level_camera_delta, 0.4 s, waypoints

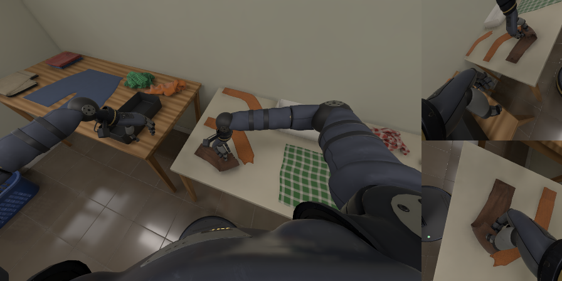R 70 604 315, 43 79 -43, -56 61 56, 1, tips 18 43 122, 16 60 126, 4 57 125, -13 51 122, -28 53 109. L -289 491 369, 0 100 -1, -82 0 -58, 50, tips 15 -14 124, 21 -79 126, 4 -79 125, -13 -79 122, -28 -82 109. Base. Head -12 55. Camera 1468, 0 82 57, 100 0 0

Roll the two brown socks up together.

R492507508490489489499t503532481i503475489m501489495r500501499l500500500 L500500500500500500501t500500500i500500500m500500500l500500500 B500500500
